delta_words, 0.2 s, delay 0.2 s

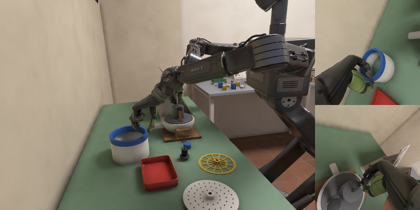R 68 310 1009, -1 100 0, -62 -1 79, 20, tips 14 28 124, 25 63 126, 5 62 125, -10 43 56, -22 42 51. L -77 329 744, -16 97 -19, 89 7 -44, 34, tips 15 -22 124, 24 -71 125, 7 -72 125, -10 -40 66, -21 -39 60. Base. Camera 457, -2 31 95, 100 7 0

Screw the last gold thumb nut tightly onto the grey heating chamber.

R left 1 up 3 away 1 ccw 40 tipright 1 open 13t501495500i499508500m500508501r501497505l501497504 L right 0 close 1t501500500i500499500m500499500r500500500l500500500 B500500500
